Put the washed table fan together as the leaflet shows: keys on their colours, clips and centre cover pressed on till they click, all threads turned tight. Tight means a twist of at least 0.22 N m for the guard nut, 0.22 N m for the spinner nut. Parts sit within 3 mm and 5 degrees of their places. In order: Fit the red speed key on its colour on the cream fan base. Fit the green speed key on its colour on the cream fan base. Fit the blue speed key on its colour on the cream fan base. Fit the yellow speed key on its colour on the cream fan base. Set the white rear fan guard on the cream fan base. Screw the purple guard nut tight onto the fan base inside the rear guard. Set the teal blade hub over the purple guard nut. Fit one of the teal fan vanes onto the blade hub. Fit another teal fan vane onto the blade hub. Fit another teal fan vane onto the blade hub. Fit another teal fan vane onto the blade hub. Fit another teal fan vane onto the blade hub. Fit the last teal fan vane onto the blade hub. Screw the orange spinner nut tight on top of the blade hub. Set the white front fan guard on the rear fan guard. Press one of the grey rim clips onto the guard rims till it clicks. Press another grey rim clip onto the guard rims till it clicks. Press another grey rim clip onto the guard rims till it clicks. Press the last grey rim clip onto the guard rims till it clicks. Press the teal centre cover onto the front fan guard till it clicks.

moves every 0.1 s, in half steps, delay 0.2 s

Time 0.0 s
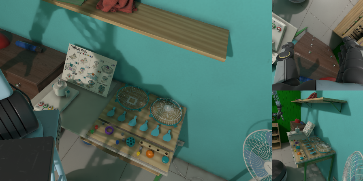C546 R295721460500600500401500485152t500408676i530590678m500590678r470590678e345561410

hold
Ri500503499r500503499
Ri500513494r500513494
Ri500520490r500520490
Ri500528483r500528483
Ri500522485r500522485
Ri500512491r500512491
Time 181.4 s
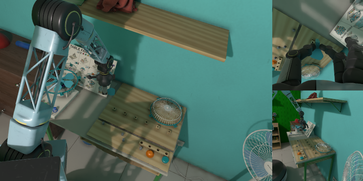C546 R468734478500599513470488595008t500483675i530596676m500514677r470595676e444579397

R371474556500426500500
R371480556501428501500
R371484556501430501500
R373488553501432501500
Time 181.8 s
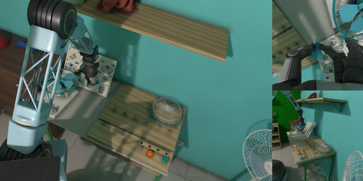C546 R442729489494599512426487567008t500483675i530596676m500514677r470595676e441579399

R375494551501436501500
R383500548500440503500
R396502544500442503500
R409504539501446501500
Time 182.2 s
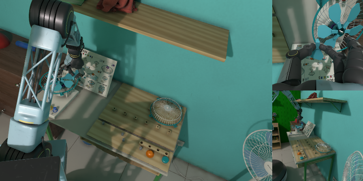C546 R420728498489599508406487533008t500483675i530596676m500514677r470595676e438583406

R418506535501452501500
R430508529501456501500
R442510525501462501500
R458512518501472501500
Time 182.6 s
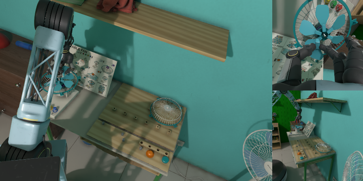C546 R403729505486599504401487498008t500483675i530596676m500514677r470595676e437590414

R472516512501484501500
R486516506
hold
hold
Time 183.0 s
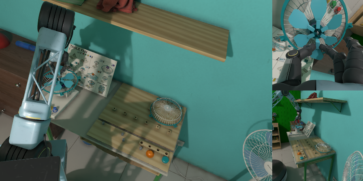C546 R397732508486599502402486484008t500483675i530596676m500514677r470595676e436594419

R500498500
hold
R500502500
R500514497
R500526497
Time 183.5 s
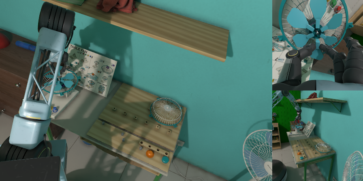C546 R397732508485599503402486484008t500483675i530596676m500514677r470595676e436594419

R500530497
R500528500
R500520500
R500514500
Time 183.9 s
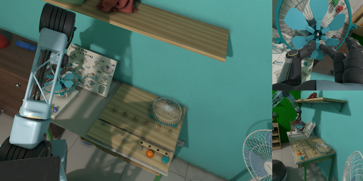C546 R397738508485599503402486484008t500483675i530596676m500514677r470595676e436596421

R500508500
hold
R500500500
hold
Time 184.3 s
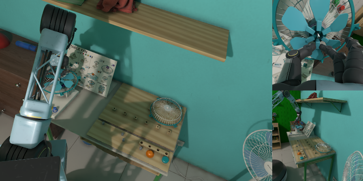C546 R397740508485599503402486484008t500483675i530596676m500514677r470595676e436597422

hold
R500504500499498499500
R499508499499496499500
R499510499500494500500e496504504
R501508499500494500500
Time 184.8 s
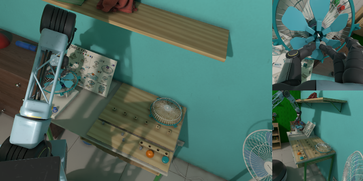C546 R396740508486599502402486484008t500483675i530596676m500514677r470595676e436598423

hold
hold
hold
R499502499500498500500
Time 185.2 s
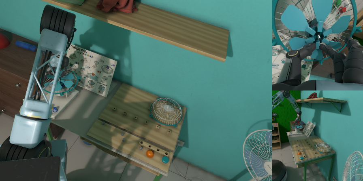C546 R396742508486599501403486480008t500483675i530596676m500514677r470595676e436598423

R497504500500494500500t500512495i500499500m500484493
Rt500504498m500494498
R500502500t500499500i500501500m500501500
Ri500501500
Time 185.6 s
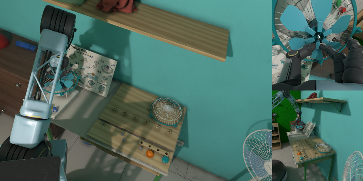C546 R396742508486599501403486478009t500483675i530595676m500515677r470595676e436599424

Rt500499500
Rt500499500m500500499
R500498500t500499500i500502499m500501500r500502499
R500492500m500501500
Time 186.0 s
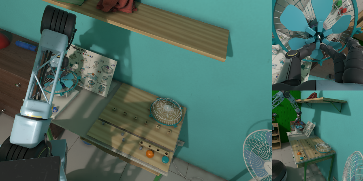C546 R396742508486599501403486478012t500481675i530596676m500516678r470595676e436599424

R500482500t500499500
R501472499
R500464500i500509495r500510495
R500464500i500517490m500501500r500515492
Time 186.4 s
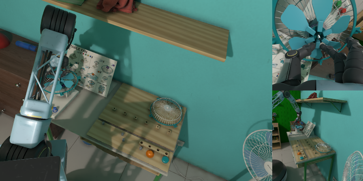C546 R396740508486599501403486478014t500480676i530597675m500517677r470596675e436597422

R499470499i500519488r500521488
R500482500i500517488r500517488
Ri500512491r500512491
Rm500501500r500506495
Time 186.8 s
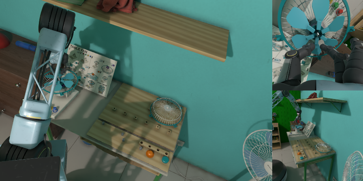C546 R396734507486599501403486478015t500480676i530614665m500518677r470615665e436595420

Rt500499500i500504497r500503497
Rr500505496
R510498493t500496500m500504500r500505496
R529494478500502500500t500493500m500507500r500505496
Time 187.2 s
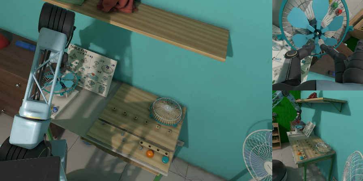C546 R396733508486599501403486478016t500479676i530624657m500519678r470620661e436595420

R553488460500504500500t500490500m500510500r500503497
R574484447500506500500t500488500m500512500r500501499
R591484435500506497500t500490500r500502498
R605486424500508497500
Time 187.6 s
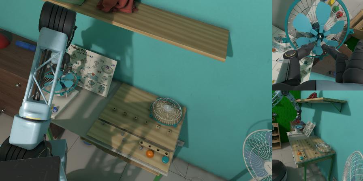C546 R403732502486599502403486480031t500472676i530625657m500526678r470623659e440590414

R615490416499508499500
R620494413499508499500
R620502413497508497500
R618506414497510497500
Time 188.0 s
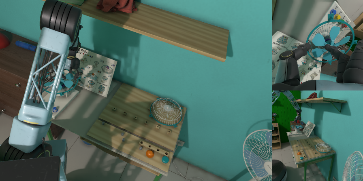C546 R425729487487599503402487485046t500464676i530625657m500533678r470623659e449581400

R618512414497510497500
R619518415497510497500
R619524415497510497500
R616530415497510497500
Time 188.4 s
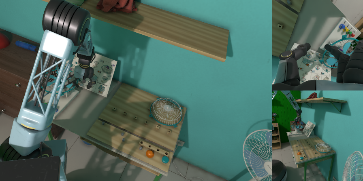C546 R449731469488599503401489491046t500464676i530625657m500534678r470623659e457577388

R615534416497510497500
R615538416499510496500
R613540418500510497500
R615542416499512496500
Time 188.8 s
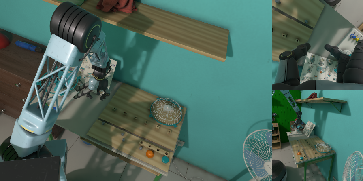C546 R475738450490599502400490499046t500464676i530624657m500534678r470623659e466577380

R616542418497512497500
R613544418497510497500
R613544418499510496500
R613542418499510496500
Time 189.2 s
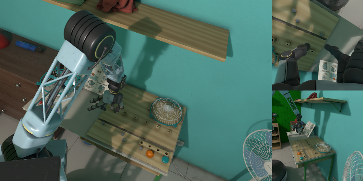C546 R496746435491600502401491506046t500464676i530624657m500534678r470623659e478581375

R613542418499510496500
R613542418499510496500
R613542418497510497500
R609540422499510499500
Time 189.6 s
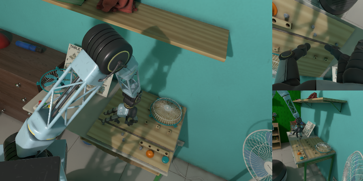C546 R522756417493600502401493514046t500464676i530624657m500534678r470623659e491587368

R604538425499510499500
R594534429499508496500e545534474
R581530439499506496500e538530481
R571528450499506496500
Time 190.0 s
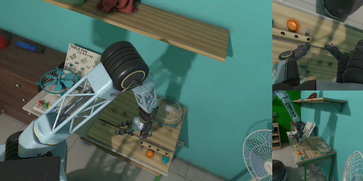C546 R540763403493600501402493520046t500464676i530624657m500534678r470623659e503595360

R560528458500508497500
R549528464500506497500
R536524474499504499500
R522524483499502499500
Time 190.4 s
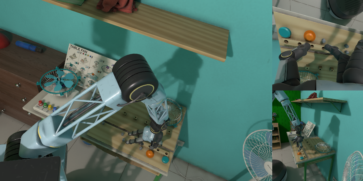C546 R555769392495600501403495525046t500464676i530624657m500534678r470623659e511601356

R513518493
R503510497
hold
hold
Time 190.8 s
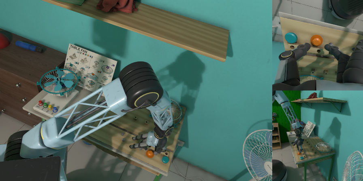C546 R559773390496600501403495526046t500464676i530624657m500534678r470623659e514604356

hold
hold
R499516501
R500532500499500499500
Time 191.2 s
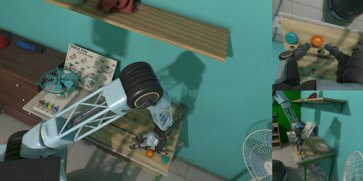C546 R559773390496600501403496526046t500464676i530624657m500534678r470623658e513604356

R500540500
R500532500t500502500m500499500r500502498
R499518499t500505500m500496500
R500508500t500508500m500492500
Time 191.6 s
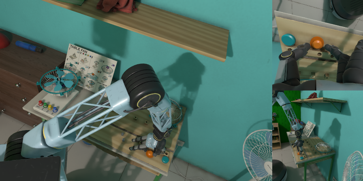C546 R559780390496600500403496526045t500464676i530624657m500533678r470623659e516609358

Rt500511500m500490500r500502498
R500502500t500501500m500499500
Rt500505499i500498501m500492498r500501499
Rt500510496i500495505m500484494r500497502
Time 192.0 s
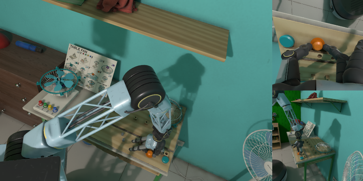C546 R559781390496600500403496526034t500471676i530624657m500528678r470622660e517610359

Rt500514495i500491507m500479492r500493505
Ri500491507m500481493r500492506
R500500500t500514496i500492506m500480494r500495504
R499490501i500492505r500498501
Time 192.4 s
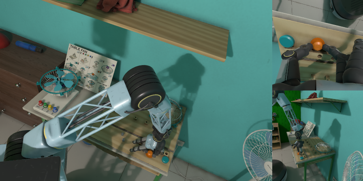C546 R559781390496600500403496526030t500472675i530614666m500525677r470610669e517610359

R494472503i500492505
R479454513500494500500i500493504m500479493r500499500
R458448526500486500500i500492504r500495503
R434448545500478500500i500493504r500493504
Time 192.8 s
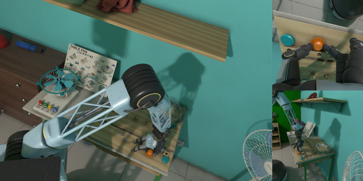C546 R556775391497600500403497523030t500473675i530605671m500526678r470608670e514606358

R416450558500474500500i500494503r500493504
R402452566500472500500i500494503
R394454572499468501500i500496501r500496502
R391454575499466501500
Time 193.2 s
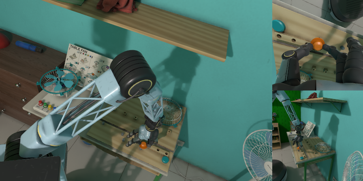C546 R539765403497600500400497505030t500473675i530597675m500526678r470601674e503596363

R391452575500464503500i500498501r500497501
R391452575501462501500
R392454574501460501500r500498501
R388456575499458501500r500497501
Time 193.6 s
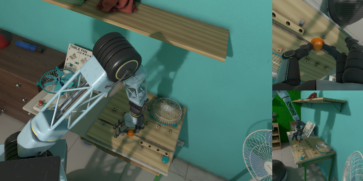C546 R520757416497600499402497483030t500473675i530595676m500526678r470598675e491587369

R389458574499456501500
R388458575500454503500
R389460576501454501500e451482525
R389462576501454501500e451486528
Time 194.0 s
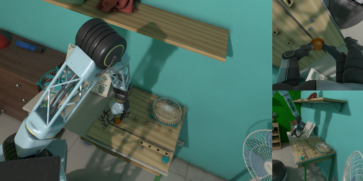C546 R494747433497600498414496450030t500473675i530594677m500526678r470594676e479581374

R387466577500452500500
R387468577499452501500
R388470578500452503500
R388472578500454503500
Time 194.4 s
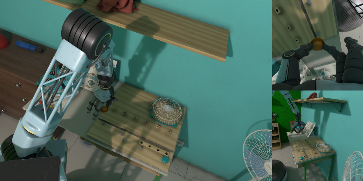C546 R475741447499600497432496427030t500473675i530594677m500526678r470594676e469579381

R387474577501454501500
R385476578501454501500
R385478578500454500500
R387480577500456500500
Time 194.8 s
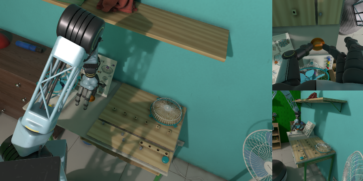C546 R452735463499600496459496409030t500473675i530594677m500526678r470594676e464580389

R385482578501458501500
R387484577501460501500
R392486574501462501500
R399486566500462500500
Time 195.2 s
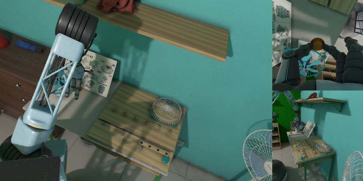C546 R429731478500600496489496401030t500473675i530594677m500526678r470594676e458585400

R410486561500464500500
R420488553501468501500
R430492549501472501500
R440494539501474501500
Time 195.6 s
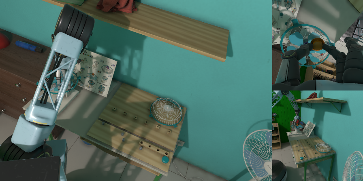C546 R408729492501600495516495401030t500473675i530594677m500526678r470594676e453592411

R450500535501476501500
R461506526501482501500
R475514517
R486512509
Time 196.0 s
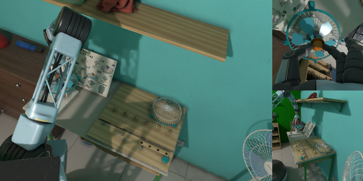C546 R399729498501600496530495405030t500473675i530594677m500526678r470594676e450597418

R497508503500500500500
hold
hold
hold
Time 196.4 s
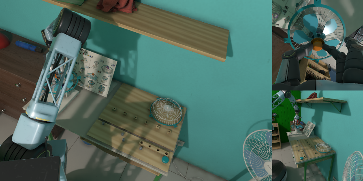C546 R398730499501600495531495405030t500473675i530594677m500526678r470594676e449599420

R497512497501500499500
R496526496
R494530497
R499522499
hold
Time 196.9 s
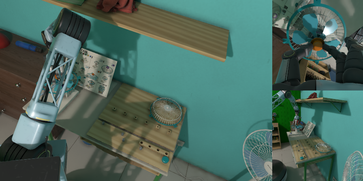C546 R397734499502600496531496405030t500473675i530594677m500526678r470594676e448600422

R500504500
R500500500
hold
hold
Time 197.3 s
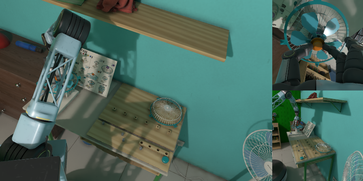C546 R397736499502600496531496405030t500473675i530594677m500526678r470594676e448601422

R500506500
R500510500500506500500
R500510500500540500500
R500504500501578501500
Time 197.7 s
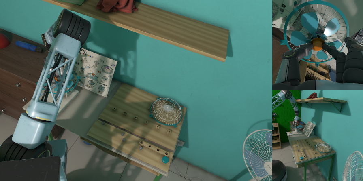C546 R397737499502600496528496404030t500472675i530594677m500525677r470594676e448601423

R500502500501600501500
R500502500500604500500
R500502500500604500500
R500500500500606500500
